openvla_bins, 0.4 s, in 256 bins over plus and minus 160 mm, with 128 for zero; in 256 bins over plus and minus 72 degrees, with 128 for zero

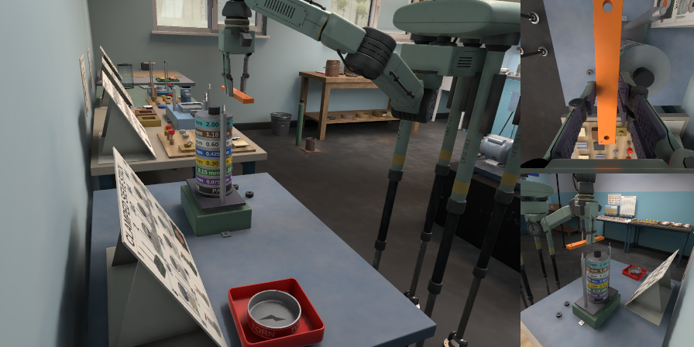R -66 -231 977, -4 93 37, -93 10 -35, 28. Base. Camera 525, 5 -93 -37

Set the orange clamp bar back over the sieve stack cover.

89 128 112 128 127 128 46 128 128 128
